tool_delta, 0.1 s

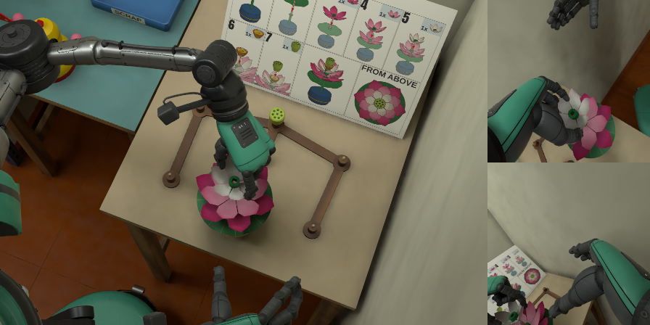R 25 1044 212, 27 45 85, 96 -18 -20, 96, tips 15 -12 123, 21 106 124, 4 106 125, -13 107 122, -28 104 102. L -9 1120 400, -13 98 -15, -63 3 78, 37, tips 15 -11 125, 15 -82 126, 6 -45 63, -10 -43 56, -22 -42 51. Base. Camera 1343, 1 93 36, 100 -1 0

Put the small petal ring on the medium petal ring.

R500500500t500500500i500500500r500500500 L498501509501496500485t501491500i501509500m500500500r500500500l501501501 B500500500
